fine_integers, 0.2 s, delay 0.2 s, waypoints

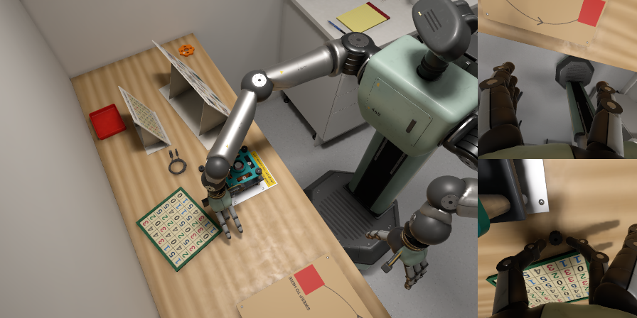R 672 -195 28, 0 6 -100, 17 98 6, 31, tips 0 -27 143, 23 103 128, 0 22 148, -23 103 128. L 440 282 277, 0 0 -100, 0 -100 0, 126, tips 0 76 145, 23 -74 147, 0 -74 147, -23 -74 147. Base. Camera 888 263 1222, -29 -43 -86, -80 61 -4
67164,-19514,2831,-2597,-31241,-910,3144,0,-2732,14338,2303,10313,12849,0,2182,14755,-2303,10314,12849,43998,28203,27733,31381,-10,-8,12610,0,7574,14486,2303,-7408,14653,0,-7408,14654,-2303,-7408,14654,0,0,0

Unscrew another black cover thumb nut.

65763,-19704,10831,-2387,-31340,-866,3975,0,-3056,14497,2303,10342,12834,0,2741,14695,-2303,10343,12833,44010,28135,27689,31432,9,-20,12610,0,7575,14485,2303,-7408,14653,0,-7408,14653,-2303,-7408,14653,0,0,0
